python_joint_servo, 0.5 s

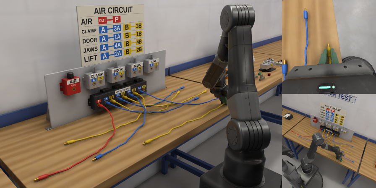R joints 31 30 109 -49 34 95, 394 -360 16, 2 -50 -87, -100 -5 0, 12. Torso joints 353. Base. Camera -362 846 555, 73 -59 -34, -64 -77 -1
arm.servo_j([0.543, 0.523, 1.896, -0.848, 0.585, 1.667])
arm.gripper.move(0.012)
torso.move(0.353)
base.move(0.000, 0.000, 0.000)

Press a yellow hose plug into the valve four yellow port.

arm.servo_j([0.504, 0.461, 1.860, -0.746, 0.635, 1.512])
arm.gripper.move(0.000)
